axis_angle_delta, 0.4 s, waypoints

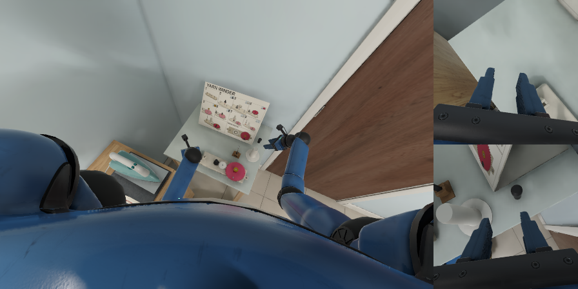R 573 -239 90, 26 46 -85, 81 -58 -6, 46. L 439 231 116, 46 34 -82, 44 -89 -12, 36. Base. Head 9 62. Camera 94 11 905, 46 8 -88, 16 -99 0

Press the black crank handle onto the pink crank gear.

right position: 5.0 2.7 -1.6; rotation: 0.34 -0.65 0.68 10.2
left position: 1.2 5.6 0.0; rotation: -0.09 -0.77 0.63 13.8
base: 0.0 0.0 0.0
head: -0.1 0.0
